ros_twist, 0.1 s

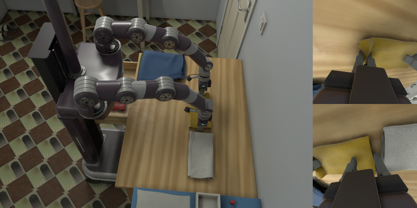R 579 -45 825, -1 16 -99, -2 -99 -16, 53. L 582 152 818, 0 -27 -96, 0 -96 27, 14. Base. Camera 414 -830 2140, -6 56 -83, 100 9 -1

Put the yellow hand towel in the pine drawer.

right_twist: {linear: {x: -0.001, y: 0.004, z: -0.003}, angular: {x: 0.00, y: 0.00, z: 0.00}}
right_gripper: {position: 0.053}
left_twist: {linear: {x: 0.000, y: 0.000, z: 0.000}, angular: {x: 0.00, y: 0.00, z: 0.00}}
left_gripper: {position: 0.007}
cmd_vel: {linear: {x: 0.000, y: 0.000}, angular: {z: 0.00}}
